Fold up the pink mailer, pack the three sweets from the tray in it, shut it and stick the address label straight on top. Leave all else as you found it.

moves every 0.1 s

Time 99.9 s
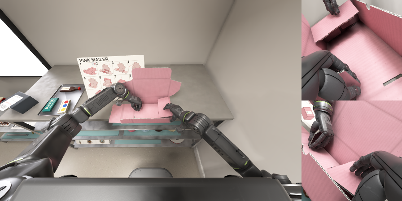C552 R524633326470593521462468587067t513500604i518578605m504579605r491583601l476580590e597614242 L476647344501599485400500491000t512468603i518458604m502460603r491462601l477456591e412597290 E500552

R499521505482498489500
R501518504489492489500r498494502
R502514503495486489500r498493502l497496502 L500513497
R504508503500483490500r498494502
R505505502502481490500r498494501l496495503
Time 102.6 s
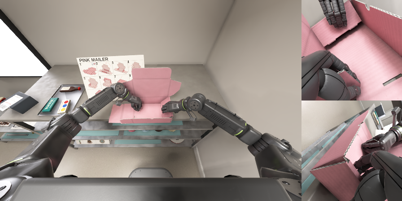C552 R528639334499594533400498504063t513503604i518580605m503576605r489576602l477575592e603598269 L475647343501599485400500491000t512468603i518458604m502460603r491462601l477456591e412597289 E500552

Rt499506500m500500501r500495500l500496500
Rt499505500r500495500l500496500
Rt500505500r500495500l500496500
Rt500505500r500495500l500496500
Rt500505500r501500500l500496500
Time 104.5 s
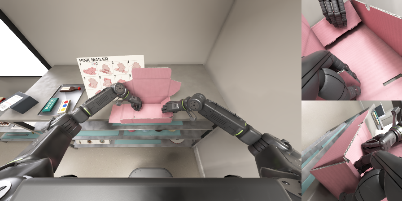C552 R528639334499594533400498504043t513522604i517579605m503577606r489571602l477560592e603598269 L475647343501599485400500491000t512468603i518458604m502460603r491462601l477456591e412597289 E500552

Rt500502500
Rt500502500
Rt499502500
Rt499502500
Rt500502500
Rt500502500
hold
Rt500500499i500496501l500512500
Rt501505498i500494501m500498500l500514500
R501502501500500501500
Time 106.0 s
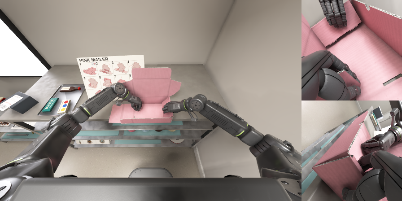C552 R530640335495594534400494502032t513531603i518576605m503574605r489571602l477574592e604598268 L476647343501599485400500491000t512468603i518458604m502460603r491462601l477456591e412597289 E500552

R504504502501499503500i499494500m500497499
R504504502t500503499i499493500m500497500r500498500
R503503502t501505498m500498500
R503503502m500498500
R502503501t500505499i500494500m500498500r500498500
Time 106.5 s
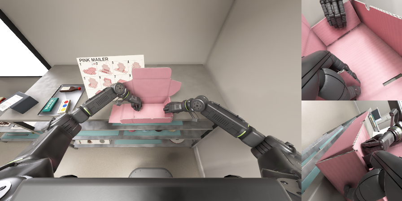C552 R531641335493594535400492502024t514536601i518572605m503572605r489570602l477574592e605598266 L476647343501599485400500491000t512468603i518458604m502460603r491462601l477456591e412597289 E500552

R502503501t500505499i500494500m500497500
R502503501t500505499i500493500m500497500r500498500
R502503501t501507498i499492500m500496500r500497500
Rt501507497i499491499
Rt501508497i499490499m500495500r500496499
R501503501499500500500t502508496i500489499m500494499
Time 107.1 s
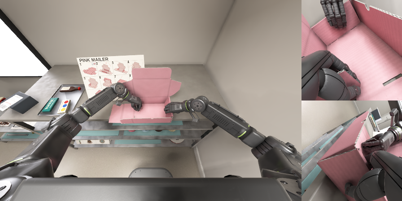C552 R531642335493593535400492501018t513539601i517570605m503570605r489569602l477574592e605598266 L476647343501599485400500491000t512468603i518458604m502460603r491462601l477456591e412597289 E500552

Rt502510496i500489499
Rt502511495i500488499m500494499
Rt502512494i500487498m500494499r501496500
Rt502513493i499486498m500493499
Rt502514493r500495500
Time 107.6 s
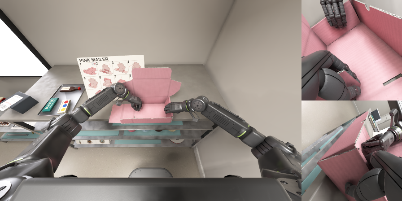C552 R531642335492594534400491501017t513540601i518569605m503569605r490569602l477574592e605598266 L476647343501599485400500491000t512468603i518458604m502460603r491462601l477456591e412597289 E500552

Rt503515492i499485498m500492499l500499500
Rt503516492
hold
Rt503518490i500483498m501492499r501495500
R501502501
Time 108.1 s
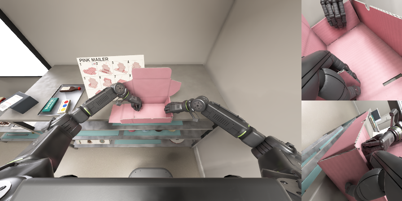C552 R532642335492594534400491501016t513540601i517569605m503569605r489568602l477573592e605598266 L476647343501599485400500491000t512468603i518458604m502460603r491462601l477456591e412597289 E500552

Rt504519488i500482497m500491498r501494499l500499500
Rt504520488m500490498r500494499
Rt504521487i499481497
Rt504522486l499499500
Rt504523485i499481496m500490498r500494500
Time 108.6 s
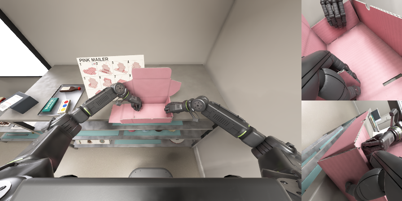C552 R532642335492594534400492501013t514541600i517566605m503567604r489566602l477571592e605598266 L476647343501599485400500491000t512468603i518458604m502460603r491462601l477456591e412597289 E500552

hold
hold
Rt504523485r501494499l500499500
hold
R499501500500500500500t504523485i500485497m501493499r500494499
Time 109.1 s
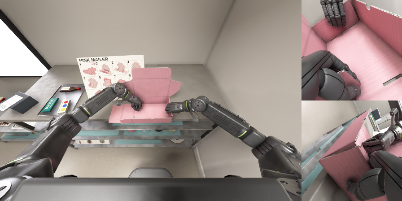C552 R532642335493594534400492501004t514545599i517560604m503562604r490563602l477570592e605598266 L475647343501599485400500491000t512468603i518458604m502460603r491462601l477456591e411597289 E500552

Rl500499500
R500501500m500493499
Rt504523485i500486496r500494499l500499500
Rl500499500
Ri500485496m500492498
Rr501494499l500499500
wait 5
R501501500
R502501500
hold
hold
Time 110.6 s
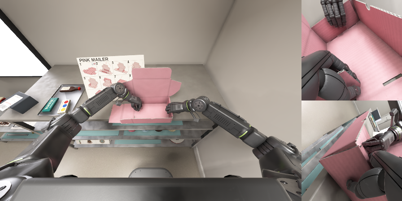C552 R533642335492594534400492501004t513546600i518561605m503562605r490563602l477568592e606597266 L476647343501599485400500491000t512468603i518458604m502460603r491462601l477456591e412597289 E500552

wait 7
R502505501t504516490i499488497m501493498r500494499
R502508500t503511494i499491498m501494498r500495499
R502512500t502508497i500493499m501496499
R502515500t502505498i500494499r500496499
R502516501t501505498i500495499m500497500r500498500
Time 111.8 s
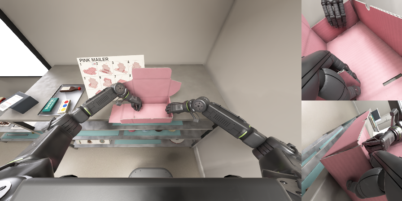C552 R533643336492593535400491501005t513545601i517562605m504563604r489564602l477568592e606598266 L476647344501599485400500491000t512468603i518458604m502460603r491462601l477456591e412597290 E500552

R502516501t501504498m500498500
R502515501t501503499i500496500
R503516501i500497500
Rt502502499
R503514501m500499500
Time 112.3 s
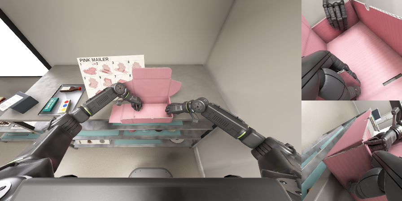C552 R533644336492594534400491502006t512543601i517561605m504562605r489563602l477568592e605599266 L476647344501599485400500491000t512468603i518457604m502460603r491462601l477456591e413597290 E500552

R503514501i500498500
hold
hold
Rt502511495i500493499m500496500r501497500 L500506497t502482493i499510496m501503499r500501500
Rt504522486i500486496m500493498r501496499 L500500497t500499500i500501500m500501500r500501500
Rt505526482i500483495m500491497r501495499l500498500 L500496497t500501500i500499500m500499500r500499500l500499500
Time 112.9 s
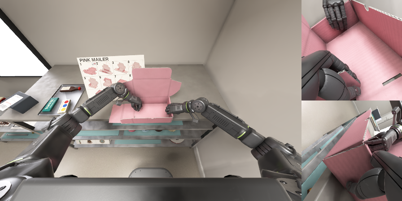C552 R533644335492594534400491502005t512543601i517560605m504562605r489563602l477568592e605599266 L476646343501599485400499491000t512469603i518457605m502460603r490462601l477456591e412597290 E500552

R501501502500500500500t506526482i500483495m500491497r500495499 L501501502500500500500t501501500i500498500m500498500r500498500l500498500
L502502504t501500499i500497499m500498499r500497500l500497500
Rl500498500 Lt501501500i500497500m499497500r500497500l500496500
Lt500508500i500490500m499489501r500489501l500491500
Lt501512501i500489501m500487502r499483501l499491501
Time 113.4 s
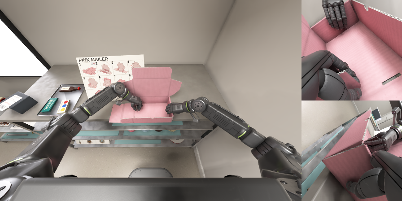C553 R533644335492594533400491501004t512544601i518559605m504561604r489562602l477567592e605598265 L476646343501599484400499491004t512472603i518454604m502457603r490459601l477452591e412596289 E500552

R499502498 Lt501513501i500491501m500488502l500492501
Rt505527481l500498500 Lt501510500m502488502r500489501l500494500
Lt500505500i500498500m502489502r500489501l500496500
Lt500501500m502490502r500491501
Lt500496501i500499500m502492503r500492501
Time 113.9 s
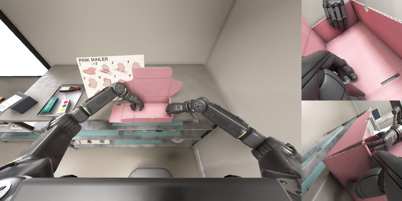C553 R533644335492594534400491502004t512544601i518559605m503561604r489562602l476565592e605598264 L475646343501599485400499491031t513486604i518443605m504442604r490440601l477441592e412596288 E500552

Lt500495500i500501500m500496502r500500501
L501502498t501483497i500508498m500502500r500508501l500505500
L501498498t502472491i499514496m499505499
L499491498t503471489i499514495m500507498r500506500l500504500e495492503
L495477497t502487495i500504498m500502499r500501500l500498500e486481505
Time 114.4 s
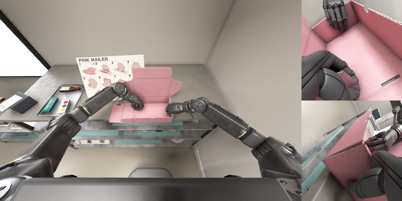C553 R533644335492594534400491502004t512544601i518559605m503561604r489562602l476565592e605598264 L476645342501599485400499491003t514465600i517452603m504446603r490445603l477445592e411596288 E500552

Rt504521487i499488497m500494499l500499500 L491462494t500506502i501495501m500497501r500497500l500496500e479475504
R497502498t501507496i500495499m500498499r500499500 L486451490500498499500t499521504i501484502m500488502r500491500l500490500e471470500
R496502498t500499500i501500500m500501500r500501500l500501500 L484448486501496497500t499517504i500490502m500496502r500497500l500496500e467470494
Rt500499500i500501500r500502500l500502500 L485457488503492493500t499516502i500489501m500494501r500494499l500493500e466478485
R498501499t500499500i500502500m500502500r500503500l500503500 L489469490506489490500t500513501i500490500m500491500r500491500l500491500
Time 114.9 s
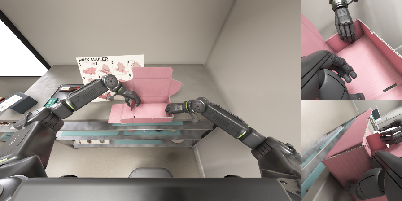C553 R532644335492594533400491502008t512541602i518560605m503562605r489563602l476565592e605598264 L471627339504599487401502487030t513482604i518439605m504439605r490439602l477437592e399585287 E500552

R499497499t500499500i500503500m500503500r500503500l500504500 L494480494508486488500t500515500i500485500m500485500r500485500l501488500
R499490499t500499499i500502500 L497486496509485487500t500517500i500483500m500483500r500484500l501487498
R497475499500500500500t500486501i500508500m500507500r500507500l500507500 L498490497509484487500t500518500i500485501m500483500r500482500l500487496
R495461500499500500500t501485501i500503500m500502500r500502500l500502500 L498491498510484486500t500514500i500488500m500487500r500488500l499488495
R490453504495501497500t501479502i500507500m500507500r500506500l500505500 L497493498510484486500i500493499r500492499l500493497
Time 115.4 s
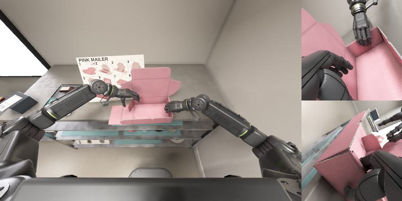C553 R531637335492594533400491502024t512530603i518567605m503568605r489569602l476572592e606596266 L470621338523597502408523467079t513507604i518415606m504415605r490415603l477418589e389584276 E500552

R484453509490502495500t500480502i500510501m500510501r500509500l500507498 L498494498510484487500l500495498
R472464513486502494500t500479501i500516500m500516500r500513500l500511496 L498495498509484487500
R462479515485502495500t500485500i500511500m500511500r500511500 L498495499509483487500m500499500r500499500
R459500514486501497500t500491500i500504500m500504500r500505500l500505498 L496496499508483487500
R462518511489501498500i500498500m500499500r500499500l500502499 L495498498508483487500
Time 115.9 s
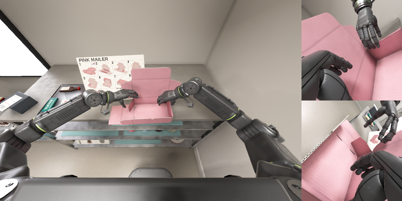C553 R522625339499598518400498505063t512506604i518582605m503582605r489582602l477580590e595594282 L469619339537591520423542453081t513509603i518414605m504412605r490412602l477413586e383585266 E500552

R472531507493500499500t500498500i500496500m500496500r500497500l500499500 L493500498506482487500
R482538504495500500500i500496500m500496500r500496500l500498501 L492502498504482487500
R489542503i500497500m500495500r500496500l500497501 L488506499501482488500
R493541503498501501500 L483510500498482489500
R496533501l500498501 L476516501493481491500
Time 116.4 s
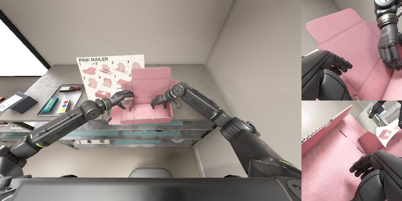C553 R512640342500600507400499505061t512503604i518576606m503576605r489577602l477578590e584600285 L465620339546581537448558437081t513509603i518414605m504412605r490411602l477413586e383593254 E500552

R498523500500500500500i500499500l500498501 L471520502490482492500
R500517499l500499501 L469523502488482492500
R501513499l500499500 L469523502487483493500
R501510499l500501500 L472521500487482494500
L475520499488481496500
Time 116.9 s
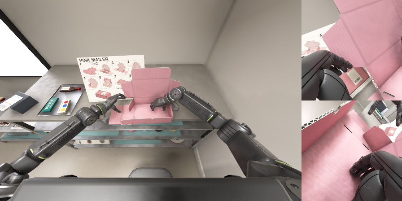C552 R511646343499600508400499505060t512502604i517575605m503576605r489577602l477575592e583602285 L453628341546582535474550418081t513509603i518414605m504412605r490411602l477413586e386600245 E500552

L480516495489480499500
R502510500t501501501i501501500 L485513492490480501500
Rt501501501 L489509488491479504500
L493506485492479506500
Rt502502500 L496504483493479508500
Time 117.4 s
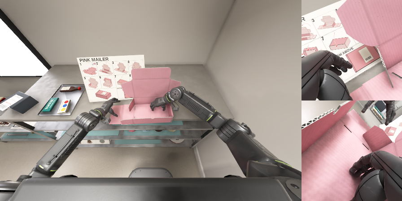C552 R511646343500600508400499505061t512502605i517575605m503576605r489577602l477577591e583602286 L446634337535587535499538407081t513509603i518414605m504412605r490411602l477413586e397612234 E500552

L499502483493479509500
L501501482493479509500
L502500482494479509500
Ri501501501 L505500482494479509500
Rt502502501 L508501482494480509500
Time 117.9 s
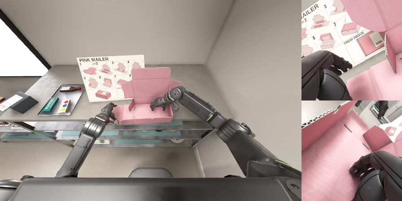C552 R511646343499600508400499505061t512503604i518576605m503576605r489577602l477577591e582602286 L444635329513593534523530408081t513509603i518414605m504412605r490411602l477413586e413622227 E500552

L517501486494482508500
L525501492495485506500
L526500506497489503500e546513515
L521501517499492501500
L512501517
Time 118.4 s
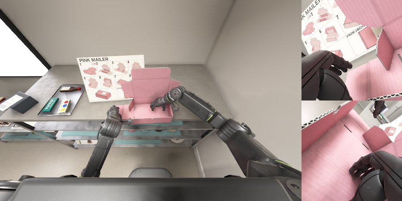C552 R511646343499600508400499505060t512503605i518576606m503576605r489577602l477577591e582602286 L451636328500595530540527413081t513509603i518414605m504412605r490411602l477413586e431629230 E500552

L506500511
hold
Ri500501499 L501500502
hold
Lt502500500
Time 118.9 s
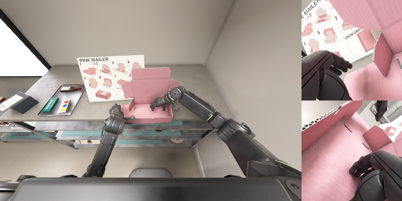C552 R511646343500600508400499505060t512503605i518576605m503576605r489577602l477577591e582602286 L453636330499595530541528413081t511509603i518414605m504412605r490411602l477413586e434629233 E500552

hold
Lt502499500
L500501502t503499500
Ri500501501
Lt502499500
L500500501t502498500
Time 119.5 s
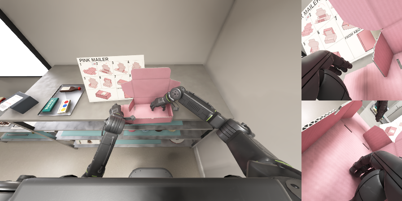C552 R511646343500600508400499505060t512503605i518576605m503576605r489577602l477577591e582602286 L453636330499595530541528413081t513509603i518414605m504412605r490411602l477413586e434629233 E500552

Lt502496501
Lt502496501
hold
hold
Rt503501500
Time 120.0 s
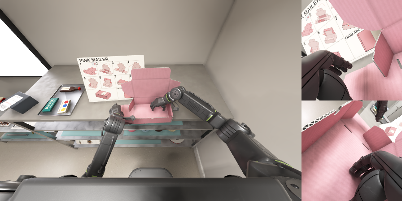C552 R511646343500600508400499505060t512503605i518576605m503575605r489577602l477577591e582602286 L453636330499595530541528413081t514507603i518414605m504412605r490411602l477413586e434629233 E500552

Lt501497501
L501501508
Ri501500500 L503502518499501500500
L508503524499504501500t501498500
L513504525500507502500t500498500
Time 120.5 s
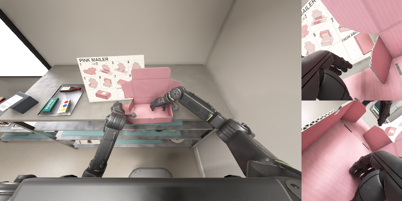C552 R511646343499600508400499505060t513503604i518576605m503575605r489577602l477577591e582602286 L454637335499596529539527412081t514507603i518414605m504412605r490411602l477413586e435629237 E500552

L520504519500512503500
L525505511500516505500t500498501
L530504505500519506500t501498501
L532504501500519506500
L534503500500518505500
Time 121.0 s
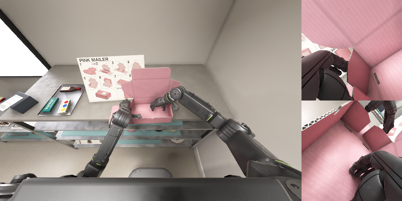C552 R511646343499600508400499505060t513503604i518576605m503575605r489577602l477577591e582602286 L464638339499596530518529406079t513504604i518414605m504412605r490411602l477413586e434629243 E500552

Ri500500501 L535503499500515504500t501501500
L535502499500511503500t501501499e506500510
L534501500i501498499
L534501501
Rt502502501i500501500 L534501502t501500500
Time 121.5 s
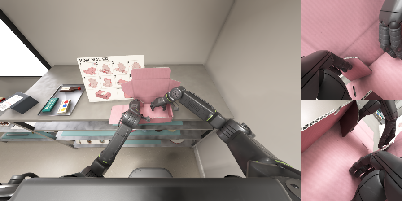C552 R511646343499600508400498505060t513503604i518575606m503575605r489577602l477577591e582602286 L480639339499596529503529404078t513504603i517415606m504412605r490411602l477413586e437629246 E500552

L527500501i502495499
hold
L494499501i501495498
L469498501
Rt501504500i500499500m500499500 L450497499501502500500i500497499
